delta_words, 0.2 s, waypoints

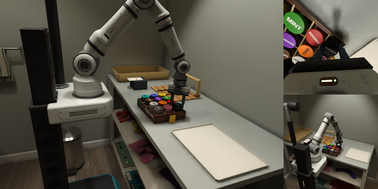R 214 425 962, 0 100 0, 92 0 -39, 48. Base. Camera 497, 1 36 93, 100 -4 0

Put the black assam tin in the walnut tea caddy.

R down 6 tipaway 0 close 6 B500500500
